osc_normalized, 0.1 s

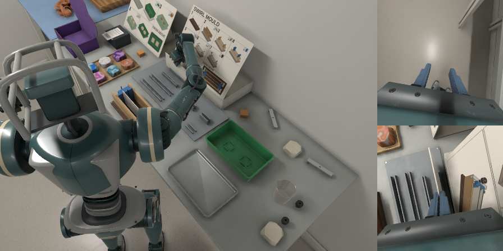R 677 -355 98, 32 19 -93, 52 -85 0, 2. L 391 364 146, 32 13 -94, 37 -93 -1, 45. Base. Camera -482 -266 1087, 60 -8 -80, -12 -99 1

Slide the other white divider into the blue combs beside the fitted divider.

[-0.019, 0.015, 0.105, 0.000, 0.000, 0.000, 1.00, 0.000, 0.000, 0.000, 0.000, 0.000, 0.000, 0.18, 0.000, 0.000, 0.000]
